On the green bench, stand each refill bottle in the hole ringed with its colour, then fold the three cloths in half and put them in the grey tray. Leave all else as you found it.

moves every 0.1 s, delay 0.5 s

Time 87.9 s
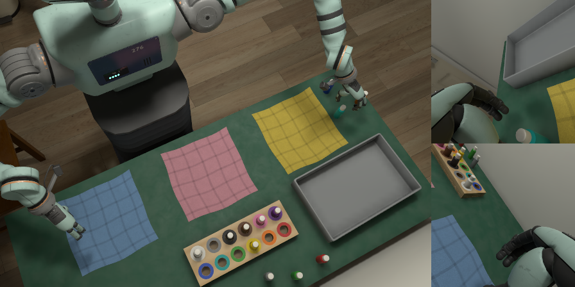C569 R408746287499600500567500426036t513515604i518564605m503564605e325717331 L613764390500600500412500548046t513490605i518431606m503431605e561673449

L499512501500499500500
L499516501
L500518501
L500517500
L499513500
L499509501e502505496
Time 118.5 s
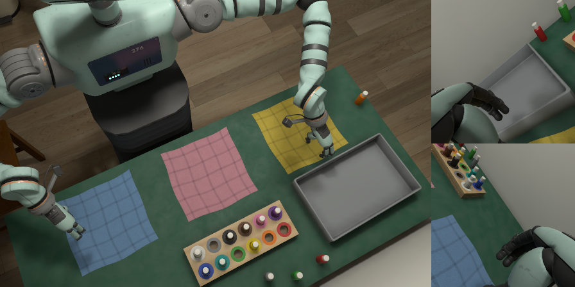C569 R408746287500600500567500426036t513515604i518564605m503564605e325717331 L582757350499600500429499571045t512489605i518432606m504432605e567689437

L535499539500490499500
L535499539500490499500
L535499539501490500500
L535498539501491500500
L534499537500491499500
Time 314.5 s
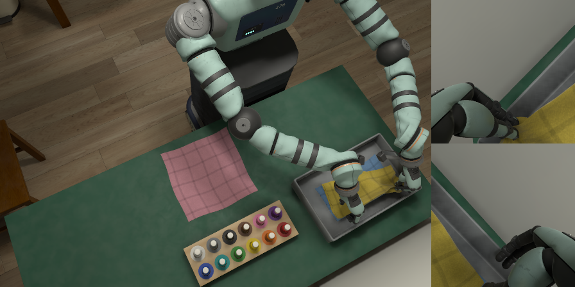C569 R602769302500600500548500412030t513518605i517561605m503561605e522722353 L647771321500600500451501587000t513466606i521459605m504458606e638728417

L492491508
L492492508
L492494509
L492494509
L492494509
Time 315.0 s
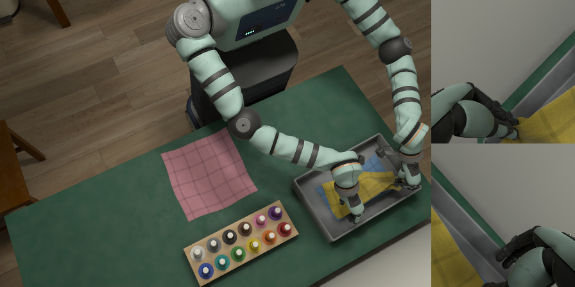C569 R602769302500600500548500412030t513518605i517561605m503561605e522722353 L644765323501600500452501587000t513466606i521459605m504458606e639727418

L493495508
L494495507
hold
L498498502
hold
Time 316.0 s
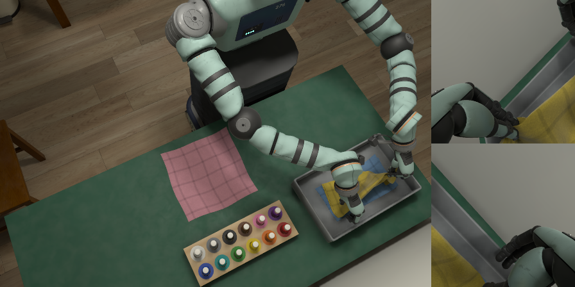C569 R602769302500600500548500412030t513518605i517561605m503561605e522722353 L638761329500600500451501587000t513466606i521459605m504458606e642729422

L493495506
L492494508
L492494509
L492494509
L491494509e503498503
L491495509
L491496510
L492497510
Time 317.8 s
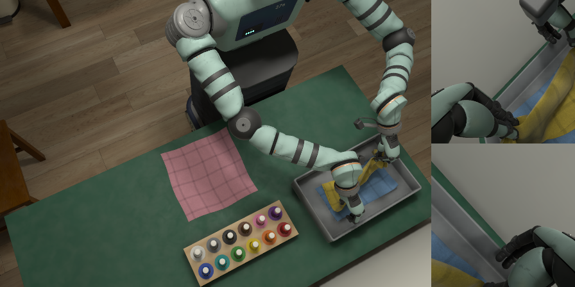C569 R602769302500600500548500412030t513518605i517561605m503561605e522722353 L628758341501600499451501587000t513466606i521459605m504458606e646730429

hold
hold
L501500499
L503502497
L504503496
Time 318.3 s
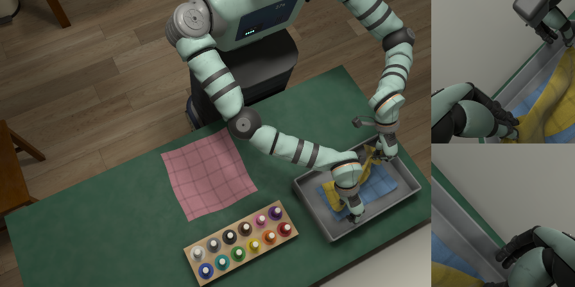C569 R602769302500600500548500412030t513518605i517561605m503561605e522722353 L627758342500600500452501587000t513466606i521459605m504458606e646731429

L505502495
L505502495
L505503496
L505503496
L505503495
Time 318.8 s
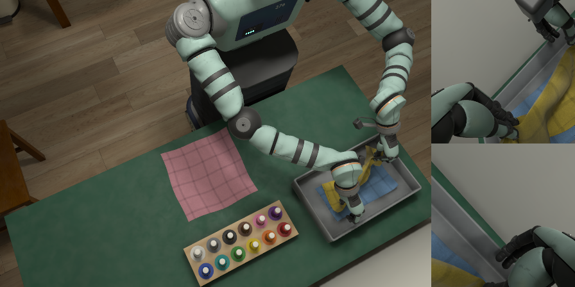C569 R602769302500600500548500412030t513518605i517561605m503561605e522722353 L628759341500600500452500587000t513466606i521459605m504458606e646731429

L505503495
L505503496
L505503496
L505503496
L505503495
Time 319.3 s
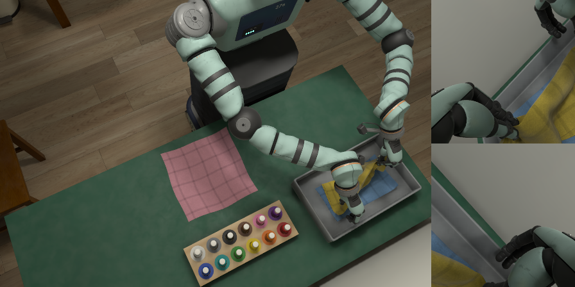C569 R602769302500600500548500412030t513518605i517561605m503561605e522722353 L632762338500600500451500587000t513466606i521459605m504458606e645731428

L505503495
L505503496
L505503496
L505503496
L505503496
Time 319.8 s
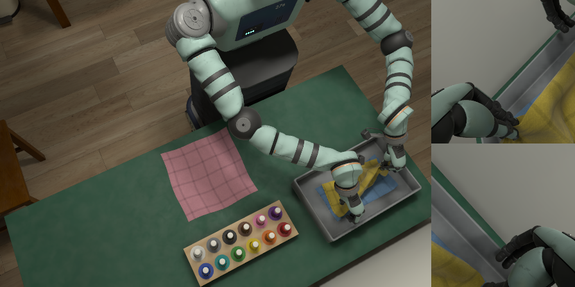C569 R602769302500600500548500412030t513518605i517561605m503561605e522722353 L635764335500600500452500587000t513466606i521459605m504458606e644731427

L505503496
L505503496
L504502496
L503502496
L501500498
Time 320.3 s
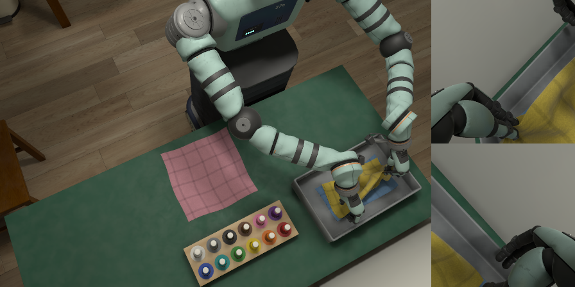C569 R602769302500600500548500412030t513518605i517561605m503561605e522722353 L639767332500600500452500587000t513466606i521459605m504458606e643731426

hold
L499498501
hold
hold
L501499500
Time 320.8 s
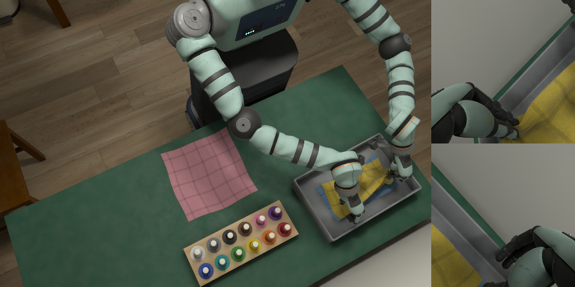C569 R602769302500600500548500412030t513518605i517561605m503561605e522722353 L642770329500600500451500587000t513466606i521459605m504458606e642731424

L504500499
L505500498
L505500498
L505500498
L505501498
L505501498
L506500498
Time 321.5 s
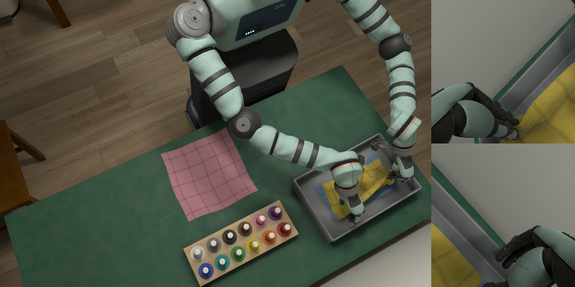C569 R602769302500600500548500412030t513518605i517561605m503561605e522722353 L643770329500600500452500587000t513466606i521459605m504458606e642731424

L505500498
L505500498
L505500498
L504500498
hold
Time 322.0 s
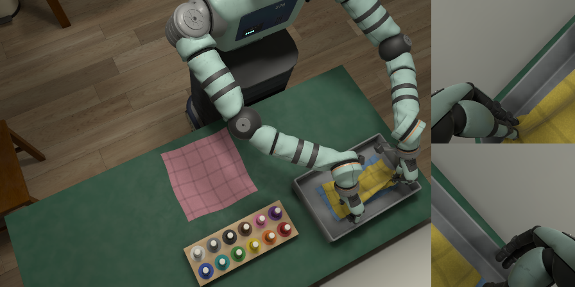C569 R602769302500600500548500412030t513518605i517561605m503561605e522722353 L647771327500600500452500587000t513466606i521459605m504458606e642730423

hold
L499498501
hold
Rt500503500i500498500m500497500
R501502501498500499500t500505499m500498499
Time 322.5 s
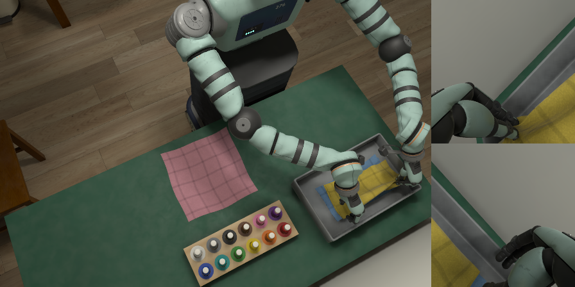C569 R602769302500600500548500412030t513518605i517561605m503561605e522722353 L650773326500600500451500587000t513466606i521459605m504458606e641730421

R503505501496500498500t501518496i500489498m500494498
R505509502495500497500t500501500i500499500m500499500
R507512502494500496500t501512497i500492498m500495499
R507513501494500497500t499494502i500503501m500500501
R505512501495500497500
R502510501497500498500
R499509501
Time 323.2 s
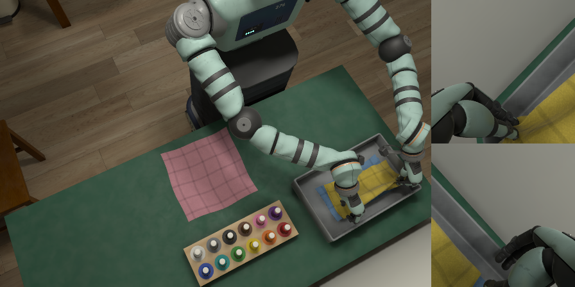C569 R603770302502600497548497412021t513524604i517557605m503558604e522722353 L650773326500600500451500587000t513466606i521459605m504458606e641729421

R499508502
R498508501
R498507501
R498506502
hold
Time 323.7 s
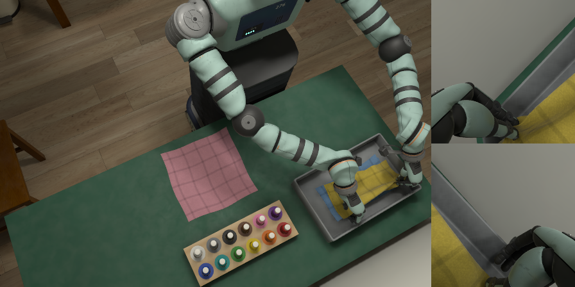C569 R607777302507599488547486413020t512524605i517556605m503556605e525725357 L650773326500600500451500587000t513466606i521459605m504458606e641729421

R498499501
hold
hold
hold
R497500502501500501500
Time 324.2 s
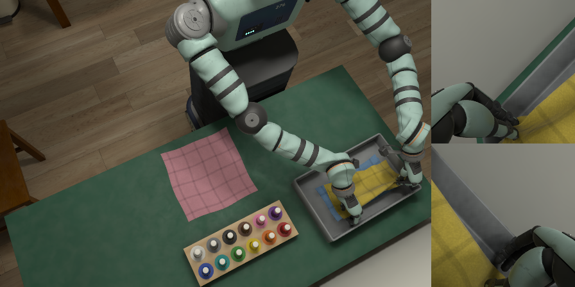C569 R608783302507599488547486413021t512523605i517557605m503556605e527727359 L650773326500600500451500587000t513466606i521459605m504458606e641729421

R497502503t501504500i500497500m500497500
R497500503501499501500t500506500i500495500m500495500
Rt501506500i500495500m500495500
R498499501500500500500t500505500i500495500m500495500
Rt500506500i500494500m500495500
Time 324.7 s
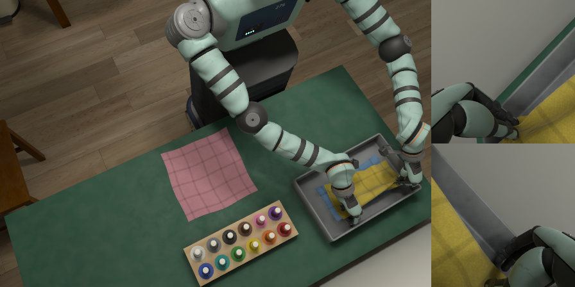C569 R608783302506599488547487413021t512523605i517557605m503556605e527726359 L650773326500600500451500587000t513466606i521459605m504458606e641729421

Ri500494500m500495500
Rt500507499i500493499m500494499
Rt500508499i500492499m500494500
Ri500493499
Rt500503499i500493499
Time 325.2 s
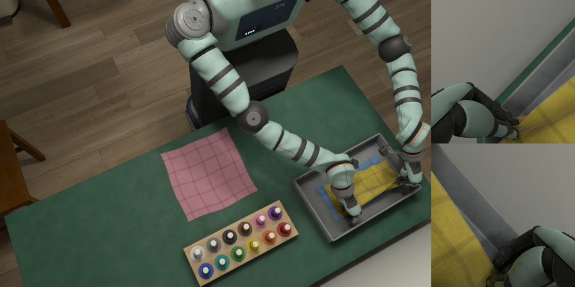C569 R607784302505599490548488413011t512528605i517552606m503551605e528726360 L650773326500600500451501587000t513466606i521459605m504458606e641729421

Ri500493498m501498498
Rt500505499i500498500m501496498
Rt501511497i499497499m501494498
Rt502517494i499494497m500492497
Rt502519493i499491496m500492496
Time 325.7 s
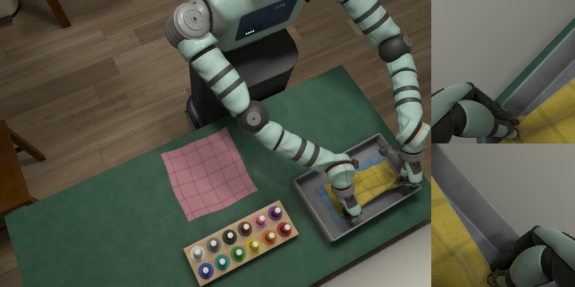C569 R607784302505599490548488413001t512532606i518544606m503547607e528726360 L650773326500600500452501587000t513466606i521459605m504458606e641729421

hold
hold
Rm501493497
hold
hold
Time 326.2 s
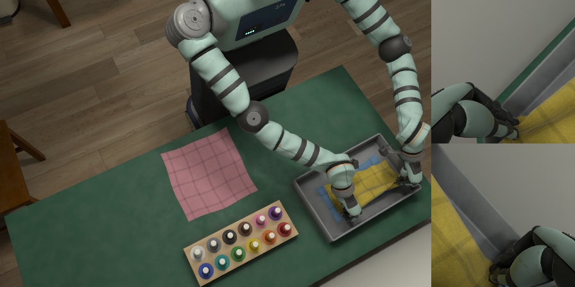C569 R607784302505599490548488413000t512535605i517541605m503544606e528726360 L650773326500600500451501587000t513466606i521459605m504458606e641729421

R498496501501500500500
R498493502
R498491502502500501500
R497489502502500501500
R497488502502500501500
R497488502503500501500
R497488502503500501500
R497488502502500501500
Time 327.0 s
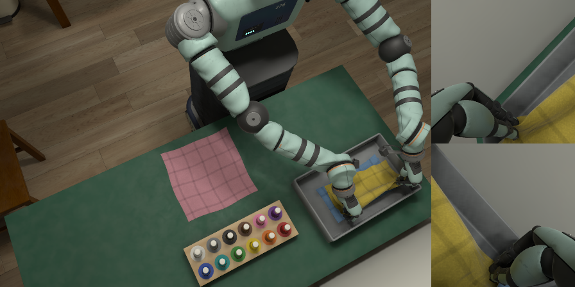C569 R607783302505599491548490413000t512535605i518540605m504545606e528726359 L650773326500600500451500587000t513466606i521459605m504458606e641729421

R497488502502500502500
R496488501503500502500e502491497
R496489502e501492497
R496491501502501501500e502494499
R497494502e503495501
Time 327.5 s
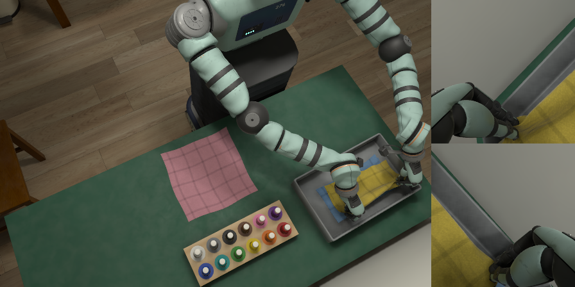C569 R607777303503600496548495412000t512535605i518540605m504545606e528724358 L650773326500600500451501587000t513466606i521459605m504458606e641729421

R498497502
hold
hold
R496494503 L497494503
R495489505 L496489506
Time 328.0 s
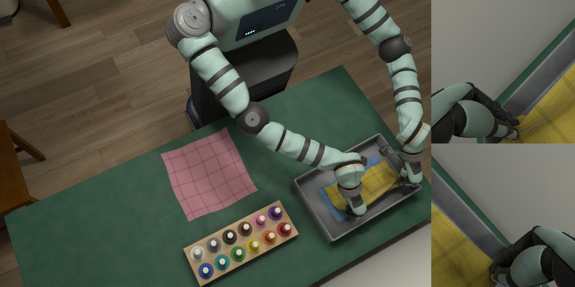C569 R606773303500600500547500412000t512535605i518540605m504545606e527720356 L650773326500600500452500587000t513466606i521459605m504458606e641729421

R493485507 L495485508
R492482508 L494482509
R492481509500499500500 L494481509
R493481509 L494481509
R493481508 L494481510501501501500
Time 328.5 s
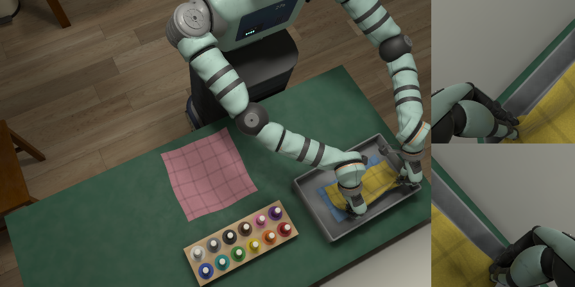C569 R606771303500600500547500412000t512535605i518540605m504545606e527720355 L649771326500600500452501587000t513466606i521459605m504458606e641730422

R493481508 L494481510
R492482509 L494482510
R492482510 L493483511
R491483512 L492483512
R490483513 L491483513
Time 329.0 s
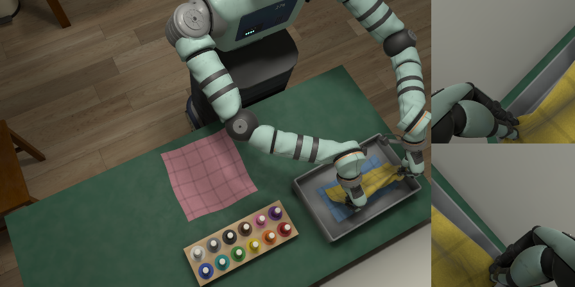C569 R603762307500600500548500412000t512535605i518540605m504545606e520721351 L647762331500600500452501588000t513466606i521459605m504458606e645728425

R489483514 L490483515e507493507
R488484516 L489484517
R487486517500500500500 L489485518
R487487518 L488486518
R487487518 L487487518
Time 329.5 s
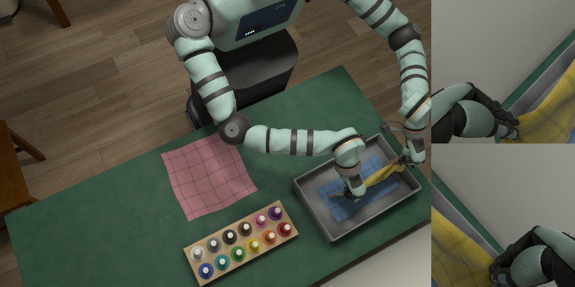C569 R599753313500600500548500412000t512536605i518540605m504545606e515721348 L644754337500600500452500588000t513466606i521459605m504458606e648726428

R487488518 L488488519
R487491519 L487490520
R486493520 L487492520
R486495521e491501498 L487494521
R486496521 L487496521
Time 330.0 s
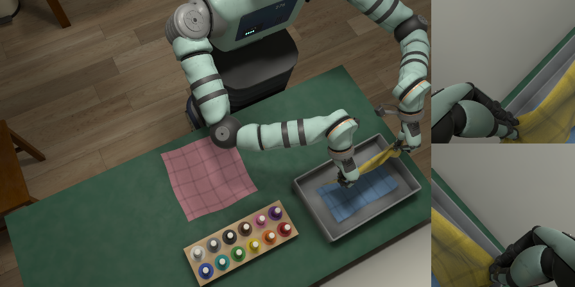C569 R593746321500600499548499412000t512536605i518540605m504544606e509723346 L638746346500600500452500588000t513466606i521459605m504458606e652723434

R486498521 L487498521
R487500521 L486500521
R487500521 L486500521
R487500521 L487500521
R487500521 L487499521
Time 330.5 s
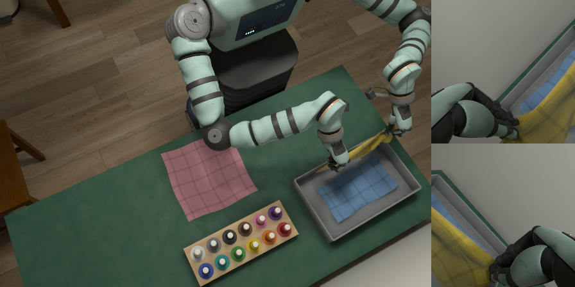C569 R586742332501600499548499412000t512536605i518540605m504544606e504724345 L631742357500600500452500588000t513466606i521459605m504458606e656720439

R487499520 L487499520
R489499517 L489500517
R492499511 L492500512
R496499506 L496499506
hold
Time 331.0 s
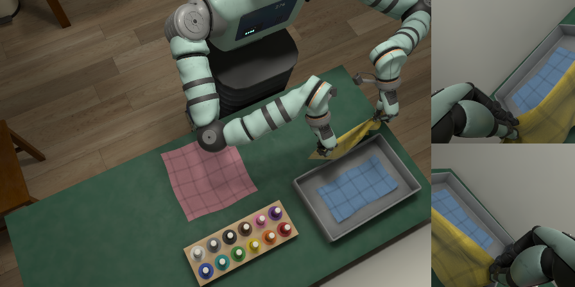C569 R579743344500600500548499412000t512536605i518540605m504544606e500726345 L625743368500600500452500588000t513466606i521459605m504458606e658718445

hold
hold
hold
hold
hold
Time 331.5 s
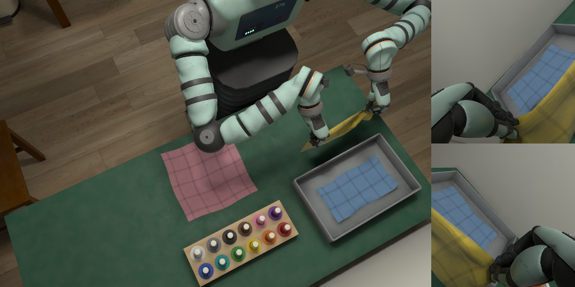C569 R575743350500600500548500412000t512536605i518540605m504544606e498725344 L621744375500600500452500588000t513466606i521459605m504458606e659717449

hold
hold
hold
hold
hold
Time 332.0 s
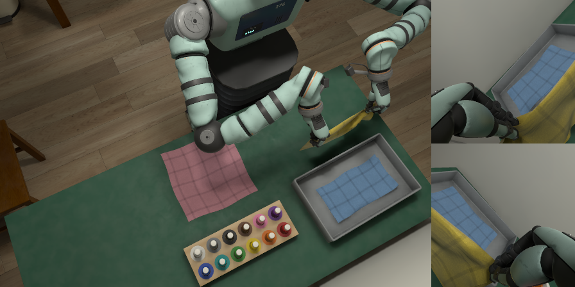C569 R575743350500600500548500412000t512536605i518540605m504544606e499725344 L621744375500600500452500588000t513466606i521459605m504458606e659717449

hold
hold
hold
hold
hold
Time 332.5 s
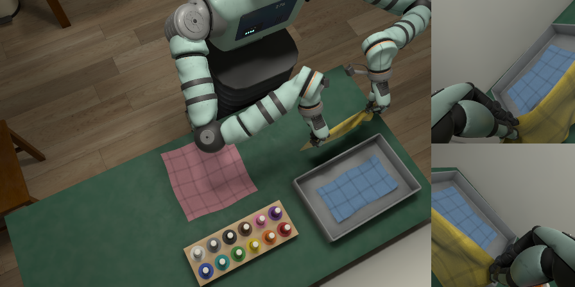C569 R575743350500600500548500412000t512536605i518540605m504544606e499725344 L621744375500600500452500588000t513466606i521459605m504458606e659717449

hold
hold
hold
hold
hold
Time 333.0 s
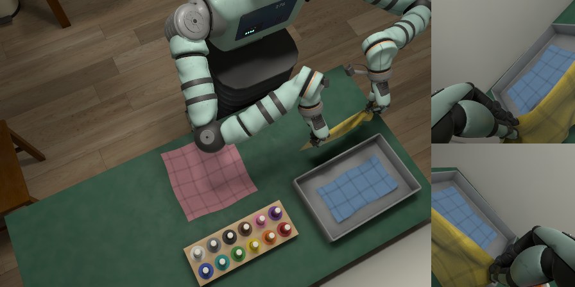C569 R575743350500600500548500412000t512536605i518540605m504544606e499725344 L621744375500600500452500588000t513466606i521459605m504458606e659717449

hold
hold
hold
hold
R500499500
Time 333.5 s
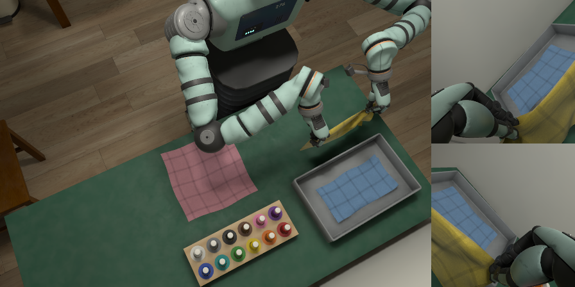C569 R575743350500600500548500412000t512536605i518540605m504544606e499725344 L621744375500600500452500588000t513466606i521459605m504458606e659717449

R500503499 L500503499
R501508497 L501508497501500500500
R503514495501500500500e500516507 L503513495502500501500e496514498
R504518493e500518508 L504517492503500502500
R505518491501500500500 L505518490503500502500
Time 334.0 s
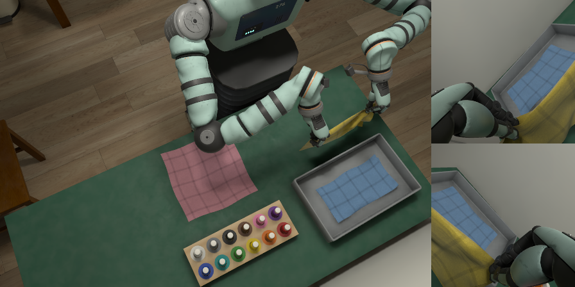C569 R575743350500600500548500412000t512536605i518540605m504544606e499725344 L621744375500600500452500588000t513466606i521459605m504458606e659717449

R506515490 L506516489503500501500
R506511489501500500500 L506511489502500501500
R505507489 L506506489502500501500
R505503488500500500500 L506503488502500501500
R506501488500500500500 L506501487502500501500
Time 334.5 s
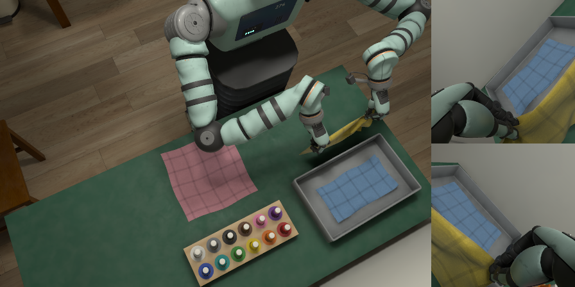C569 R577751347500600501548501412000t512536605i518540605m504544606e498731346 L623751372497600504452495588000t513466606i521459605m504458606e658722448

R506501488 L506500487
R506501487501500500500 L506501487501500501500
R506502488 L506503488502499501500
R506503489500500500500 L505503489502499501500
R505504489500500500500 L505504489502500501500
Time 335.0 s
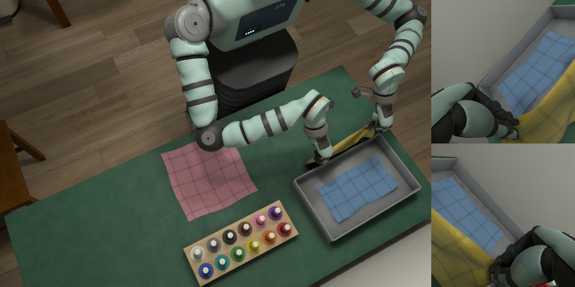C569 R581756340499600503548503412000t512536605i518540605m504544606e499733348 L627756365495599509453489587000t513466606i521459605m504458606e656725445

R505505490 L505505489
R505505490500500500500 L505505490501500500500
R504506490501500500500 L505506491502500500500
R504506490 L505506490502500501500
R504506490500500500500 L505506490501500501500
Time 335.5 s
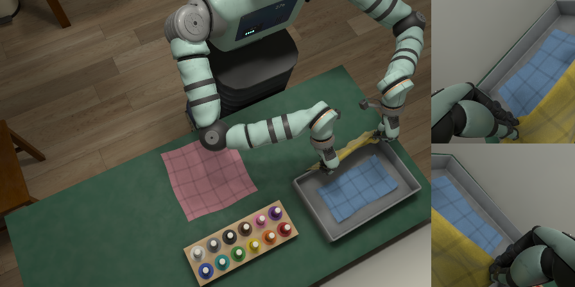C569 R585758333498600504548505413000t512536605i518540605m504544606e502732348 L630758358493599513452485587000t513466606i521459605m504458606e654726440

R504507491 L504506491501500501500
R504506492500500500500 L504506491
R504506492 L504506492
R504506492 L504506492
R503505492 L504505492
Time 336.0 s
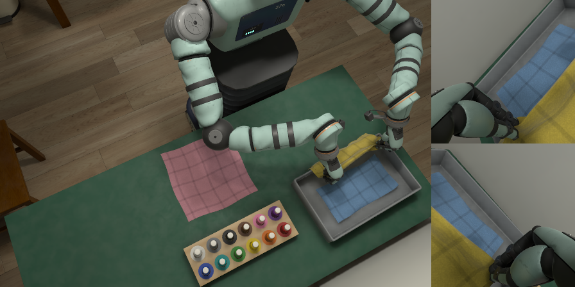C569 R588763327497600506548506413000t512536605i518540605m504544606e504731348 L634763352491598517453481586000t513466606i521459605m504458606e651727435

R503505493 L503505492
R503506493500500500500 L503506493
R503506493 L503506493
R503506493 L503506493
R503506493 L503506493
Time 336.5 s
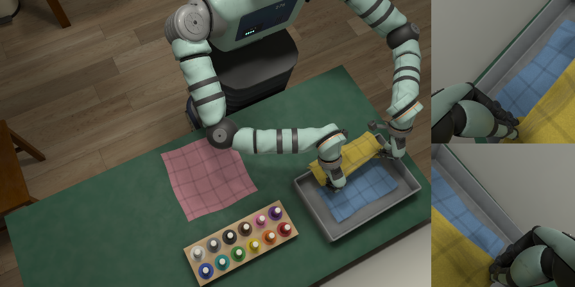C569 R591767322497600506548507413000t512536605i518540605m504544606e507731349 L637767347490598518453480586000t513466606i521459605m504458606e649728432

R503505493 L503505494
R502503494 L502503495
R501501497 L501501497
hold
hold
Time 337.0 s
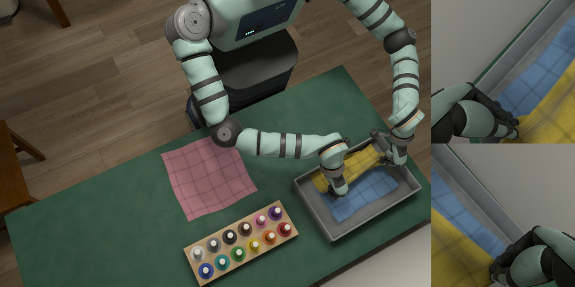C569 R594771318497600506548507413000t512536605i518540605m504544606e510730350 L639771342490598518453480586000t513466606i521459605m504458606e646729428

hold
R499500499 L500500499
R500502497 L501502496
R502503496 L502502495
R502503496 L502503495
R501503496 L503503495
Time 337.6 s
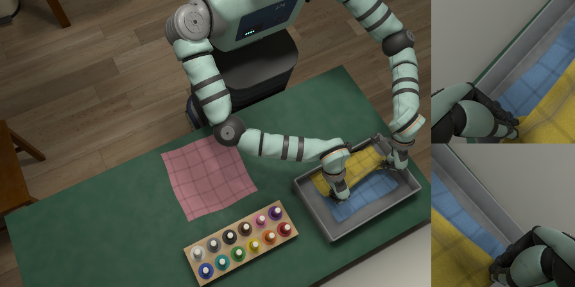C569 R595773315497600506548507413000t512536605i518540605m504544606e512730351 L640773340490598518453480586000t513466606i521459605m504458606e645730427

R501503496 L503502495
R502503495 L502502494
R502502495 L502502494
R502502495 L503502494
R502502495 L503501494
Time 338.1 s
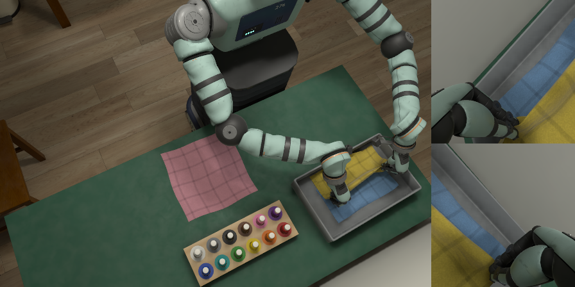C569 R596775313497600506548507413000t512536605i518540605m504544606e513729351 L641775338490598518453480586000t513466606i521459605m504458606e643730425

R502502495 L503501494
R501502495 L502501494
R502501495 L503500494
R502501495 L503500494
R501501495 L503500494
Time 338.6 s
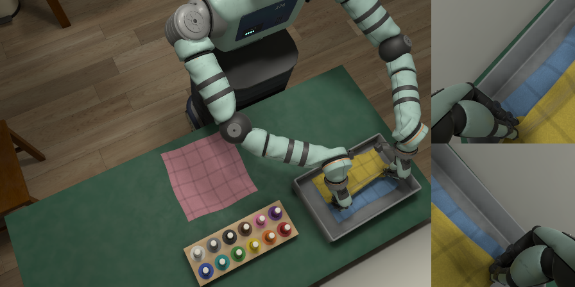C569 R598777310497600506548507413000t512536605i518540605m504544606e516728352 L643777334490598518453480586000t513466606i521459605m504458606e641730421

R502501495 L503501494
R502501495 L502500494
R501501496 L502500495
hold
hold
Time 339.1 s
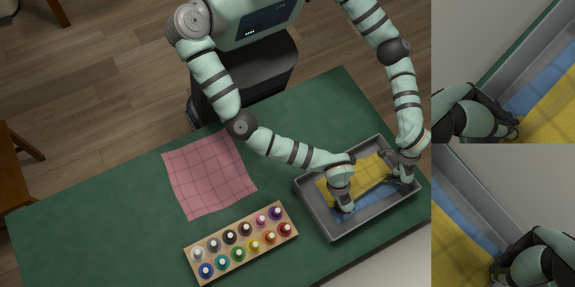C569 R599779307497600506548507413000t512536605i518540605m504544606e521726354 L646779330490598518453480586000t513466606i521459605m504458606e638729417

hold
hold
L499498501
R498498501t502511495i499496498m500496497 Lt501484494i496509496m499504497
R499498500t501501499i500503500m500501499 L499498500t500496497i497500499m499497498
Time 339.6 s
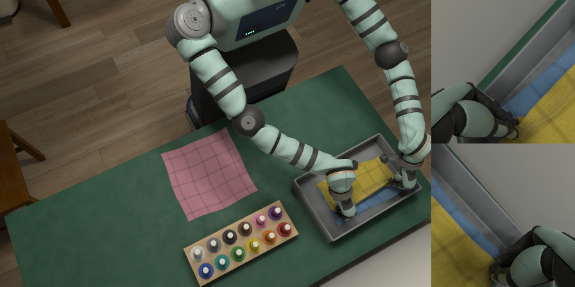C569 R601781304497600506548507413000t512536605i518540605m504544606e525724356 L647780327490598518453480586000t513466606i521459605m504458606e636727414

Rt501494500i500510501m500505499 Lt500504498i497493500m500493499
Rt501493500i500509500 Lt500504498i497490500m500493499
Rt501493500i500508500m500504500 Lt501505498i498491499m500494500
Rt500497500m500502500 Lt500503500i499495500m500497500
Ri500501500 Li500499500m500499500
Rt500498500i500502500m500502500 Lt500503501i500499501m500498501
hold
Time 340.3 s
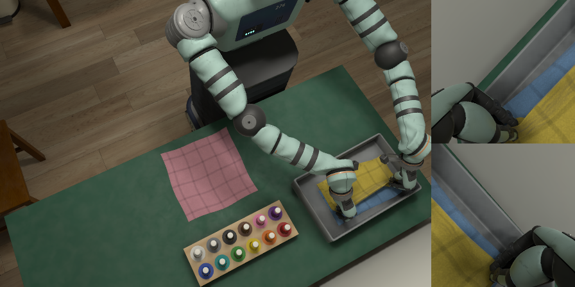C569 R601781304497600506548507413000t512535604i518544605m503547605e525724356 L647780327490598518453480586000t512467605i520457605m503455605e635727414

Rt500497500i500502500m500503500 L499498501t500503500i500497500m500497500
R498497501t500496500i500503500m500503500 L499497500t500503500m500497500
R499496501 L499496500t500502500m500498500
R499496501t500496500i500504500m500503500 L499496500t500503500i500497500m500496500
R498496501 Lm500497500
R498496501 L499496501
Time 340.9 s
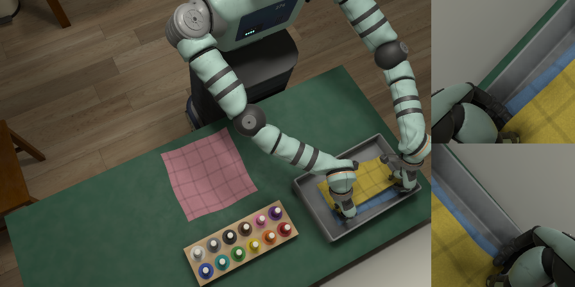C569 R601781304497600506548507413012t513527604i518552605m503552605e525724356 L647780327490598518453480586013t512473605i518448606m503448606e635727414

hold
hold
L499498502501500500500
hold
hold
